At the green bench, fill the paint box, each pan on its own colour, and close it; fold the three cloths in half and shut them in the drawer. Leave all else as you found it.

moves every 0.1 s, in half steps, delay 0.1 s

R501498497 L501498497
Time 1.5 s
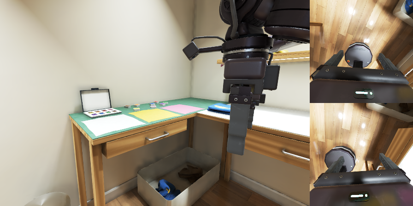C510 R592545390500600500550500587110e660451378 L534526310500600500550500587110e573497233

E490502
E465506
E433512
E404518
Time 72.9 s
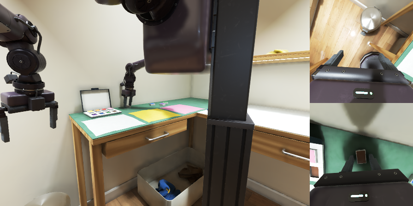C510 R443554524486599509553500585046e520458501 L402542355484598508543500590110e434465280

hold
hold
hold
R503498499499500502494
hold
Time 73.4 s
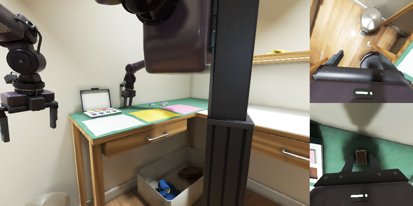C510 R443555524486599509553500585046e520458501 L402542355484598508543500590110e434465280

hold
hold
hold
R501498498500500500494
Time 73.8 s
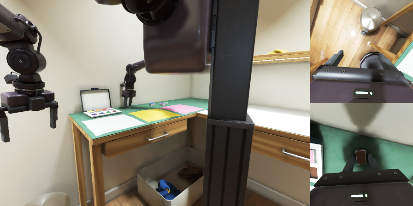C510 R443555524485598509553501585040e520458501 L402542355484598508543500590110e434465280

hold
R501498498500500500494
hold
R503498499502500501494
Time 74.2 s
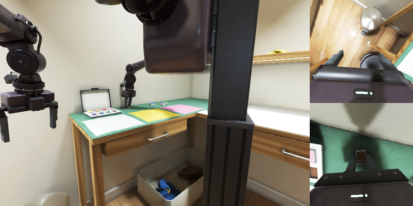C510 R443555524485599509553501585030e520458501 L402542355484598508543500590110e434465280

hold
hold
hold
hold
R502486497
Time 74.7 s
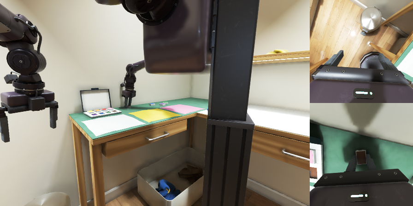C510 R443555524485598509553500585029e521458501 L402542355484598508543500590110e434465280

R503472495
R504458493
R504452486
R498456466500506500500e499482502
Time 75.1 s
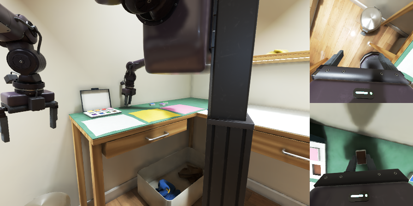C510 R443550523485598509553500585029e522457502 L402542355484598508543500590110e434465280

R493468444499510497500e492484497
R487482423499514497500e482494495
R482492406500518500500e471500493
R481498400500518500500
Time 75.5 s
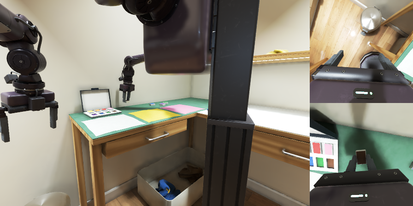C510 R442543512486599510559500581029e522453502 L402542355484598508543500590110e434465280

R483498404500518500500
R482502413500516500500
R477506424500514500500
R473516445
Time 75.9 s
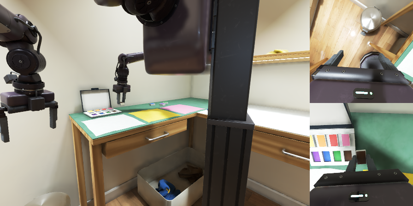C510 R437543491488598513569500572029e514455500 L402542355484598508543500590110e434466280

R471524467500504500500
R473524483
R480518490
R490510496
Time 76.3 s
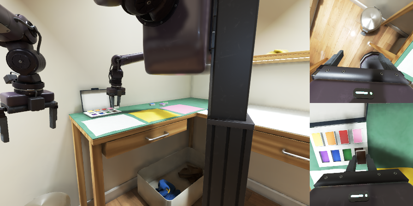C510 R430548483488598513573499569029e505458496 L402542355484598508543500590110e434466280

hold
hold
hold
R503498499
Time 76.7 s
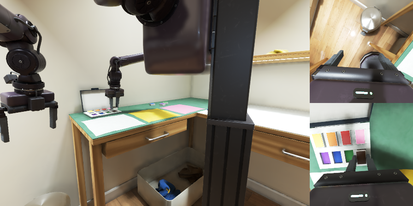C510 R429549482488598513572499569029e504459495 L402542355484598508543500590110e434466280

hold
R503502499499500502500
R503506502
R503508502
R504508500
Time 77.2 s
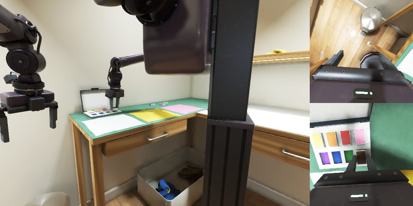C510 R429550482488598513572500569029e505459495 L402542355484598508543500590110e434466280

R503506499
R503506499
R503506499
R503506499
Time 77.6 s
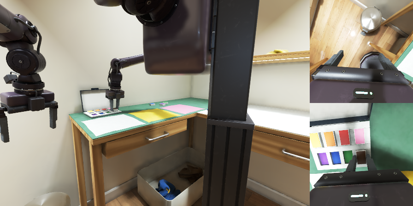C510 R429552482488598513572500569029e504460495 L402542355484598508543500590110e434466280

R500504500
R500504500
hold
hold
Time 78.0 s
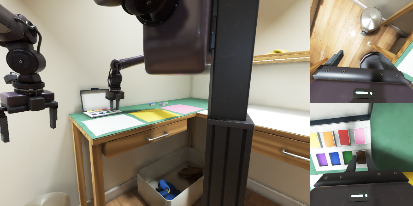C510 R429554482488598513572500569029e504461495 L402542355484598508543500590110e434466280

hold
hold
hold
R503498502
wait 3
R503500499500500500510
R503500499500500500506
hold
R502498501
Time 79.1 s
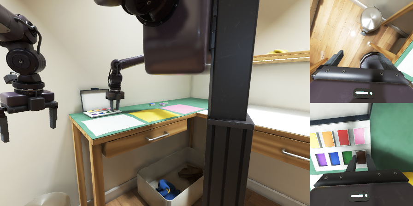C510 R429554483488598513572500569029e504461495 L402542355484598508543500590110e434466280

hold
R503498499
hold
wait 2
R502484501e496486500
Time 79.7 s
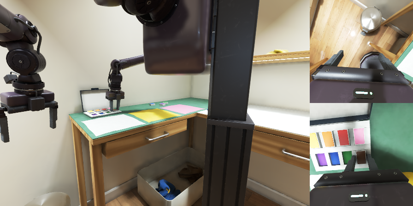C510 R429554483488598513572500569035e504461495 L402542355484598508543500590110e434466280

R503468502
R508456505500498500500
R519454512500494500500
R539466532500486500500
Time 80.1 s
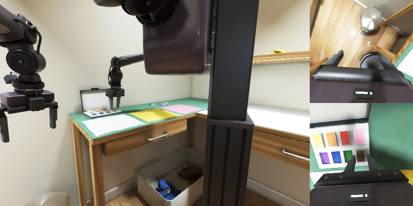C510 R430548483488598513572500569035e506457496 L402542355484598508543500590110e434466280

R563482554498478499500
R577494565498472499500
R578498568500470500500
R578498568501472498500e579488514
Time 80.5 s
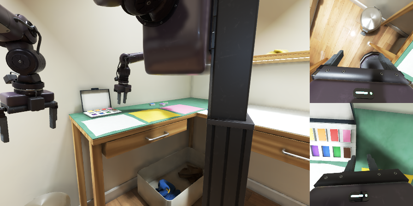C510 R442543494486599510560500580035e521455502 L402542355484598508543500590110e434466280

R578498568499472497500
R578498568499470497500
R579500567501470498500
R578498568501472498500
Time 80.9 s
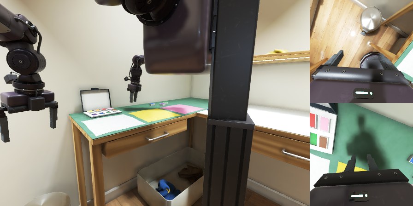C510 R459543509486599507541500591035e540453504 L402542355484598508543500590110e434465280

R579498567499472497500
R579498567499470497500
R578498568501470498500
R578498568501470498500
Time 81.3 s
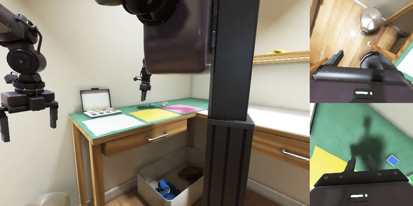C510 R476543524486599503519500598035e554453502 L402542355484598508543500590110e434465280

R577498565501470498500
R577498565501470498500
R579498567501472498500
R579498567501472498500
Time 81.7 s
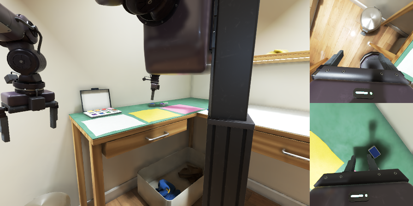C510 R493543540486599500496499600035e562453500 L402542355484598508543500590110e434466280

R579498567501470498500
R576498567501472498500
R572500565499474497500
R556506561501482498500e454500513
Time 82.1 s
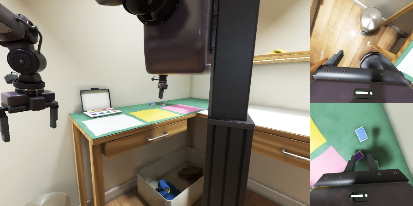C510 R510543555487599497475500597035e562453500 L402542355484598508543500590110e434466280

R537512554501490498500
R524510544
R517510530
R509504515
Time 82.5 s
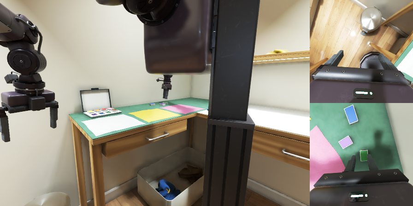C510 R520545568489599495466501594035e550454503 L402542355484598507543500590110e434465280

hold
hold
hold
hold
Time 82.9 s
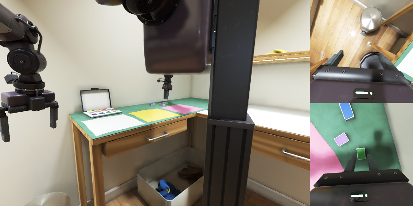C510 R521546570489599496466500594035e546455503 L402542355484598508543500590110e434465280

hold
R499498494
R498498492
hold
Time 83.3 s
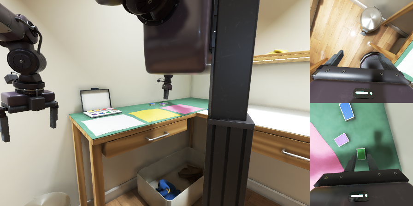C510 R520546570489599496466500594035e547455503 L402542355484598507543500590110e434465280

hold
hold
R502502497500500500511
R502510497
R502518497
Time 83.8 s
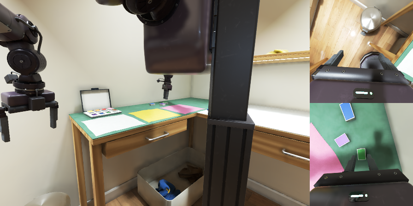C510 R520547570489599496466500594035e547455503 L402542355484598507543500590110e434465280

R501522498501502503500
R501524498
R501524498
R500520496
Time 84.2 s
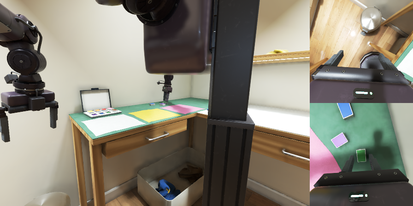C510 R521552570488599496467500594046e546457503 L402542355484598507543500590110e434465280

R500512496
R499504497
hold
R502498497
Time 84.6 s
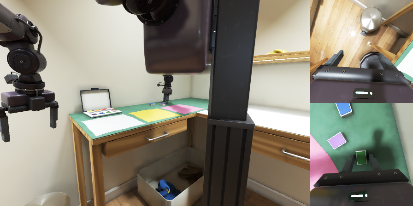C510 R521555570488599496467500594046e544459503 L402542355484598507543500590110e434465280

hold
hold
hold
R500496496500500500494
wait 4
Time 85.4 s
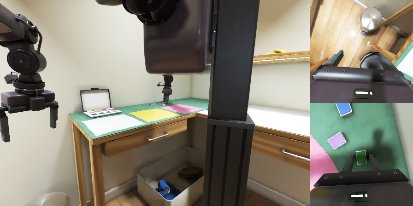C510 R521555570488599496467500594044e544459503 L402542355484598507543500590110e434465280

R501498498500500500494
hold
R500498496501500498494
hold
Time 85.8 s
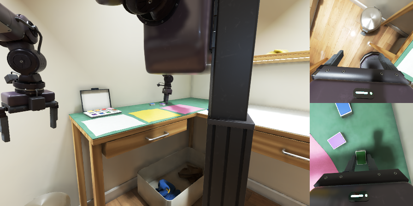C510 R520555570488599496467500594034e544459503 L402542355484598507543500590110e434465280

R502498497502500501494
hold
R502498497500500500500
hold
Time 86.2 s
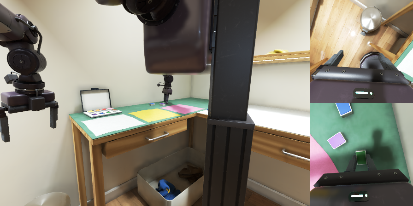C510 R521555570488599496467499594029e545459503 L402542355484598508543500590110e434465280

hold
R500484496
R502470494
R504456490
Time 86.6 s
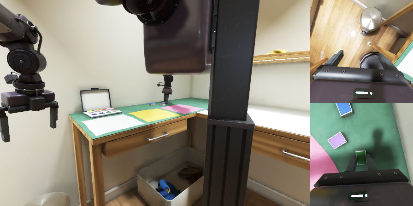C510 R521554570488599496467500594029e545459503 L402542355484598507543500590110e434465280

R500450486500502500500
R483456470500508500500
R462468455500514500500
R443482440500520500500
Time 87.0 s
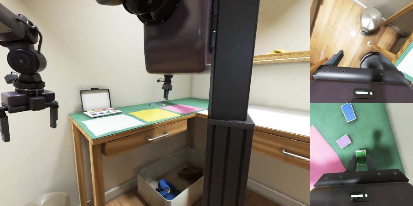C510 R519545567488599497469499595029e554454502 L402542355484598507543500590110e434465280

R432492431499524502500
R428498426499526502500
R428498426500526500500
R428498426500524500500
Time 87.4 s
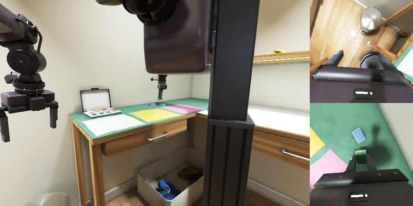C510 R505543552488599499486499599029e561453501 L402542355484598507543500590110e434465280

R428498426497526501500
R427496428499526502500
R427496428500526500500e467496510
R428498426500526500500e459496512
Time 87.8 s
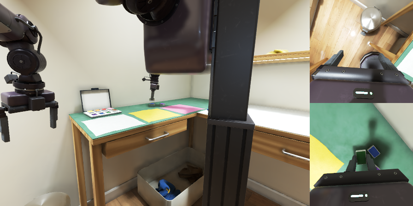C510 R489543537488599501506500600029e559453501 L402542355484598507543500590110e434465280

R428498426499524502500e455498512
R430498427499524502500
R429496429500526500500
R430498427498526499500
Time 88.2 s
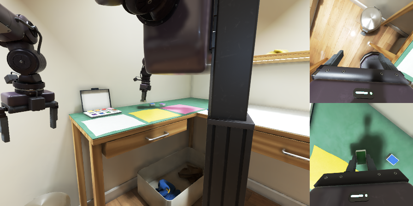C510 R472543521488599503525500597029e550453503 L402542355484598508543500590110e434465280

R428498426500526500500
R428498426500526500500
R429496429500526500500
R431498430500526500500e417500490
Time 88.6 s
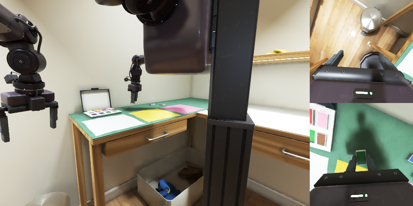C510 R456543505489599506544500590029e535454504 L402542355484598507543500590110e434465280

R430498427499526502500
R430496427499526502500
R431498430500524500500
R435502435500522500500
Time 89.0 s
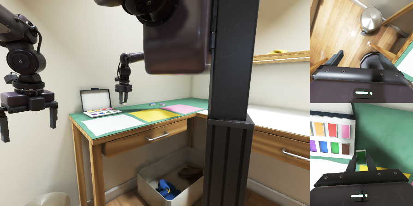C510 R440543489490599507561500579029e516455500 L402542355484598508543500590110e434466280

R439506443500520500500
R449516458500512500500
R458522473501506503500
R469524485
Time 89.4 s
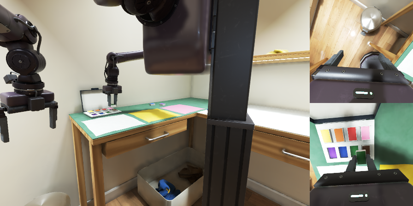C510 R426545477492599509572499570029e499458492 L402542354484598508543500590110e434466280

R479518492e471504479
R490510496500500500500
hold
hold
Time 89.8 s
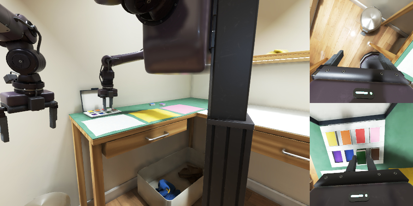C510 R421549474492599509573500569029e494459489 L402542355484598508543500590110e434465280

hold
hold
hold
R503498502
R505498503
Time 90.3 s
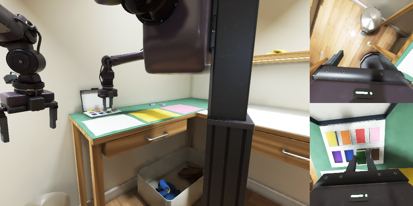C510 R421549475492599509573500569029e494459489 L402542354484598508543500590110e434465280

hold
hold
hold
R503504499
R503508499
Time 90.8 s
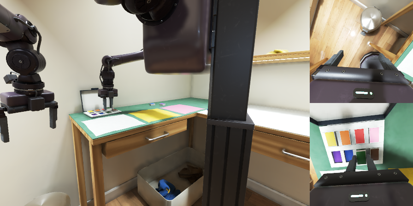C510 R421549475492599509573500569029e494459489 L402542354484598508543500590110e434465280

R504510500
R503508502
R502508501
R503506499
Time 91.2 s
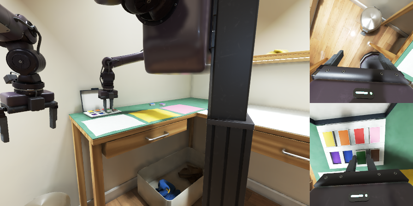C510 R421552475492599509573500569029e494460489 L402542355484598508543500590110e434465280

R503506499
R502506501
R502504501
R503504499
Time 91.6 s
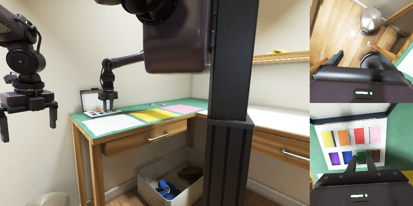C510 R421553475492599509573500569029e494461488 L402542354484598508543500590110e434465280

hold
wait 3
R503500499500500500510
R503500499500500500506
hold
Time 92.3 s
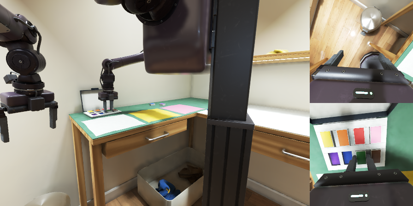C510 R421554475492599509573500569029e494461488 L402542354484598508543500590110e434465280

hold
hold
hold
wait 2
R503486502
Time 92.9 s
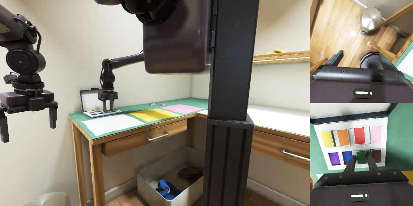C510 R421554475492599509573500569035e494461488 L402542354484598508543500590110e434465280

R503470502
R505456503500498500500
R512452510500494500500
R531464529500482500500
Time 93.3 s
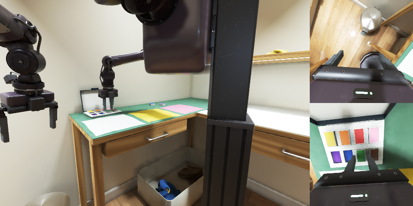C510 R421548475492599509572500569035e495459489 L402542355484598508543500590110e434465280

R548480547500472500500
R556494557500466500500e563484535
R558498561500464500500
R561498560500464500500
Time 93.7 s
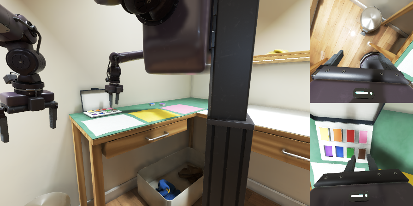C510 R430543484490599508558500582035e506455496 L402542355484598508543500590110e434465280

R561496557500464500500
R561498557500464500500
R560498559500466500500
R561500560500466500500
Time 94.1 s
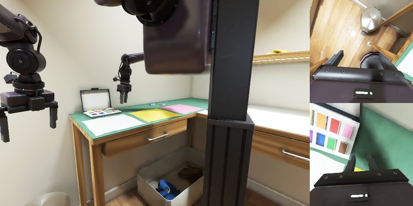C510 R443543498488599504533500594035e522454502 L402542355484598508543500590110e434466280

R560498559500464500500
R560498559501464498500e544490505
R561498557501464498500e540486504
R559498556500464500500e538494503
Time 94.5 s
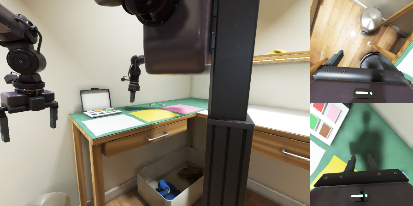C510 R456543511488599501506500600035e535452504 L402542355484598508543500590110e434466280

R558498558500464500500
R561498557500464500500
R561498557500464500500
R561498557500464500500
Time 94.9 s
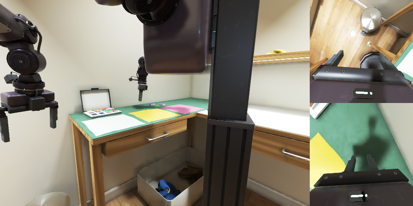C510 R469543524488599497478500598035e545451504 L402542355484598508543500590110e434465280

R561496557501464498500
R560498559503466499500
R555502559502470501500
R546508555500480500500
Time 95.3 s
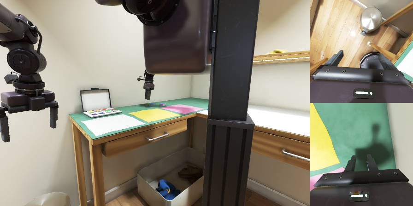C510 R483543538489599494453500588035e550451503 L402542355484598508543500590110e434465280

R533512552500490500500
R521512542
R513508527501498498500
R509502513
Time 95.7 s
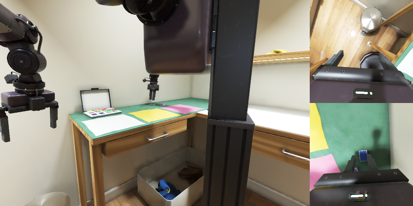C510 R490546549490599493444500583035e547452504 L402542355484598507543500590110e434465280

hold
hold
R501498498
hold
